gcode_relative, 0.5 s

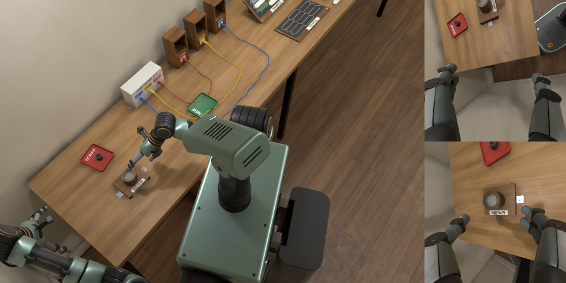R 487 -251 139, 47 27 -84, -34 -82 -46, 90, tips 0 -54 145, 12 53 146, -12 53 147. L 615 98 253, 3 -43 -90, -76 57 -30, 126, tips 0 75 145, 12 -74 147, -12 -74 147. Base. Camera -25 295 1368, 19 -49 -85, -96 -28 -5

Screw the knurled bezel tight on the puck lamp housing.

T1 G91 G1 X-4.5 Y-1.6 Z2.1 A0.7 B-1.5 C-0.1 S89.9
